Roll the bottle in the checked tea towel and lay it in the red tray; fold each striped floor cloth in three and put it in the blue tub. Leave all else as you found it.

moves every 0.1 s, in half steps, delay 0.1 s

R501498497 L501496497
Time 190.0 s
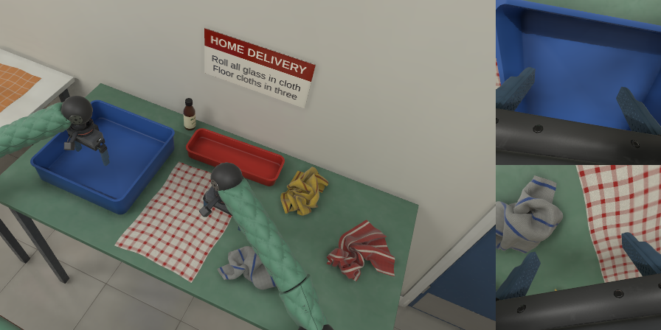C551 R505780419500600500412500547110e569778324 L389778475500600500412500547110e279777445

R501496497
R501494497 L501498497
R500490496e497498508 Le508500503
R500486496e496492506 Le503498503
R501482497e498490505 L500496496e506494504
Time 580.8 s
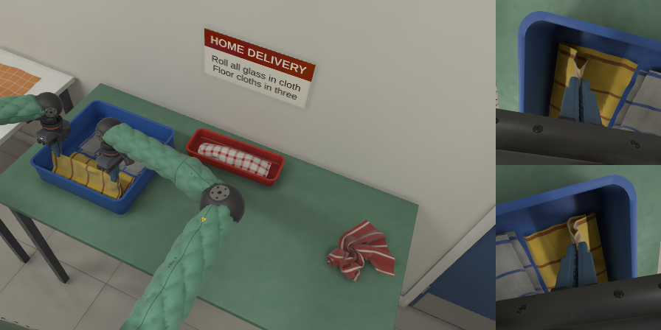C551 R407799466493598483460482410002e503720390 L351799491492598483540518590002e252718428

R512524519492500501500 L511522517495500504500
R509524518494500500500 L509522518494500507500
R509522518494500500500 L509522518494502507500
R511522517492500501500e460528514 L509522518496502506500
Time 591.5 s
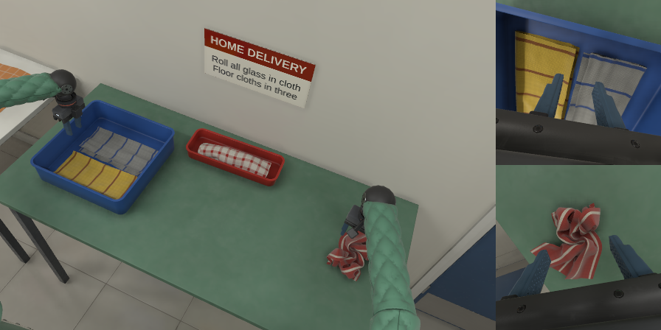C551 R609779404501600500416501554079e580705280 L360790515495600493540508591040e266715438

R512574493e499528524
R512572493e498528529
R509566494
R503558497502500499500
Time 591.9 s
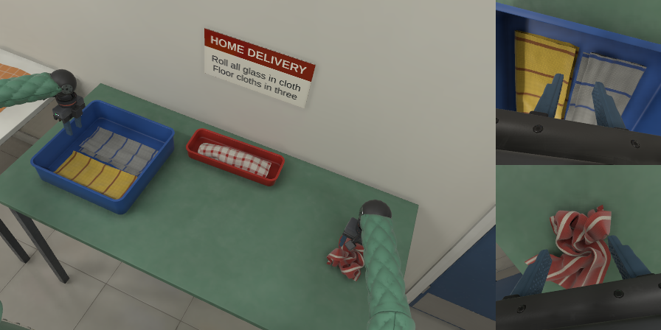C551 R611795403501600499416501554076e580710282 L360791515495600493540508591040e266715438

R501552497
R501546497
R499542498
R499540498e496518534
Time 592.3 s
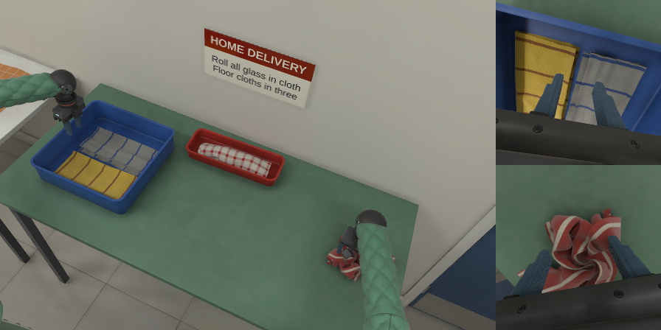C551 R612807403501600500416501554076e580715283 L360790515495600493540508591040e266715438

R499536498
R499532498
R499530496
R499520498500500500497
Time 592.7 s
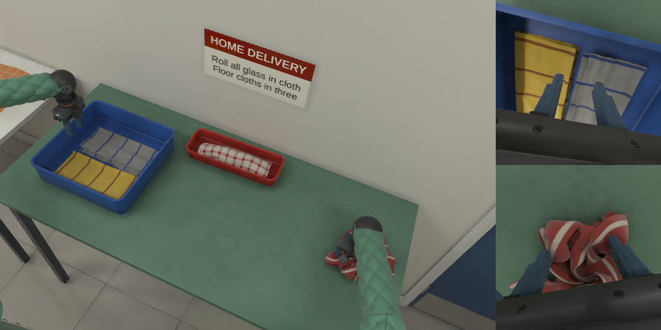C551 R612815403501600500416501554076e580718285 L360791515495600493540508591040e266715438

R499514498500500500509
R499508498
hold
R499498498
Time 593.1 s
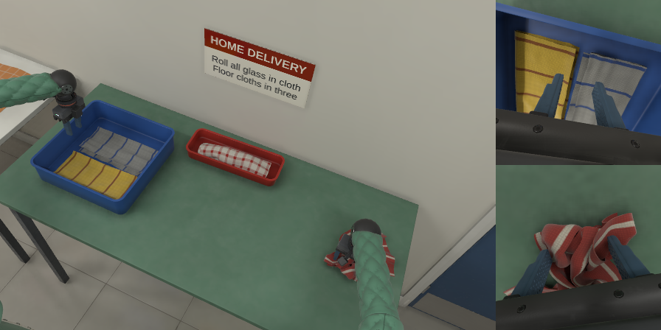C551 R612818403501600500416501554075e580720286 L360790515495600493540508591040e266715438

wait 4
R499496498500500500497
R499494498500500500508
hold
hold
hold
